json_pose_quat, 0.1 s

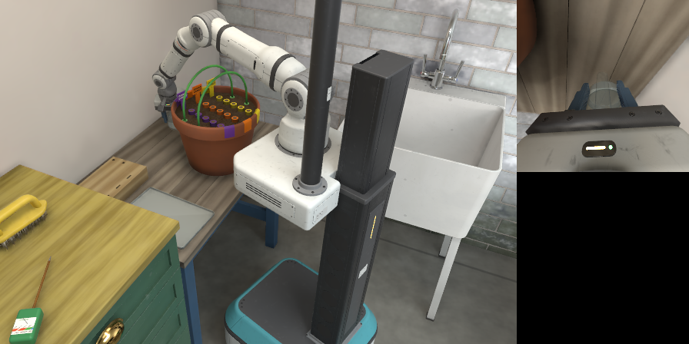R 759 -59 76, 15 -19 -97, 78 62 0, 51. Base. Camera -576 920 1046, 52 -60 -61, -75 -67 1
{"arm": {"position": [0.759, -0.059, 0.076], "rotation": [0.111, 0.432, 0.894, -0.052], "gripper": 0.051}, "base": [0.000, 0.000, 0.000]}

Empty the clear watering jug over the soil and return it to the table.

{"arm": {"position": [0.759, -0.058, 0.077], "gripper": 0.011}}
